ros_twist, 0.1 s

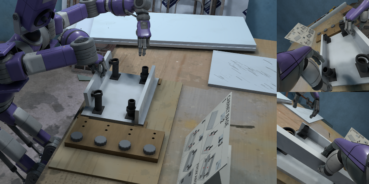R 360 148 903, 19 0 -98, 98 2 19, 12, tips 15 33 124, 24 60 125, 6 60 126, -10 43 56. L 516 338 963, 0 0 -100, -34 94 -1, 68, tips 15 -5 124, 24 -88 125, 7 -88 125, -10 -40 66. Base. Camera 854 -1510 1941, -15 82 -55, 98 21 5

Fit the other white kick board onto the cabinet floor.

right_twist: {linear: {x: 0.017, y: 0.001, z: -0.002}, angular: {x: 0.00, y: 0.00, z: 0.00}}
right_gripper: {position: 0.000}
right_thumb: {thumb_x: 0.000, thumb_y: 0.000, thumb_z: 0.000}
right_index: {index_x: 0.000, index_y: 0.000, index_z: 0.000}
right_middle: {middle_x: 0.000, middle_y: 0.000, middle_z: 0.000}
right_ring: {ring_x: 0.000, ring_y: 0.000, ring_z: 0.000}
left_twist: {linear: {x: 0.000, y: 0.000, z: 0.000}, angular: {x: 0.00, y: 0.00, z: 0.00}}
left_gripper: {position: 0.068}
left_thumb: {thumb_x: 0.000, thumb_y: 0.000, thumb_z: 0.000}
left_index: {index_x: 0.000, index_y: 0.000, index_z: 0.000}
left_middle: {middle_x: 0.000, middle_y: 0.000, middle_z: 0.000}
left_ring: {ring_x: 0.000, ring_y: 0.000, ring_z: 0.000}
cmd_vel: {linear: {x: 0.000, y: 0.000}, angular: {z: 0.00}}
